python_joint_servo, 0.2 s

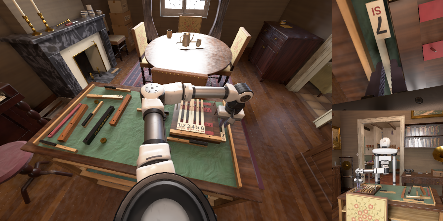R joints -12 91 91 103 90 88 102, 632 -318 33, 0 0 -100, 22 98 0, 12. Torso joints 623. Base. Head -1 47. Camera 249 -1 573, 68 -1 -74, -2 -100 0
arm.servo_j([-0.216, 1.581, 1.596, 1.793, 1.567, 1.540, 1.783])
arm.gripper.move(0.012)
torso.move(0.623)
base.move(0.000, 0.000, 0.000)
head.move(-0.018, 0.829)

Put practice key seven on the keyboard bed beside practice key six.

arm.servo_j([-0.217, 1.596, 1.578, 1.794, 1.548, 1.554, 1.783])
arm.gripper.move(0.000)
head.move(-0.015, 0.827)
